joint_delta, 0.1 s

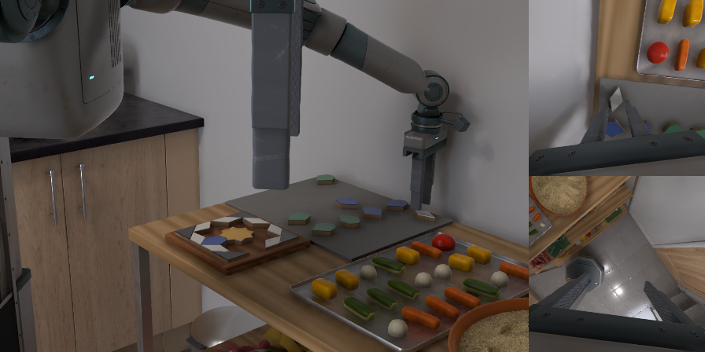R joints -2 120 8 125 118 -78 34, 404 -446 1332, 0 0 -100, 0 -100 0, 128. L joints 70 50 -100 46 99 -63 -36, 648 606 908, 0 0 -100, -50 -86 0, 37. Torso joints 914. Base. Camera 445 -994 1487, -9 94 -32, 100 10 1

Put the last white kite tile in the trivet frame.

L495497500502495512506500 B500500500
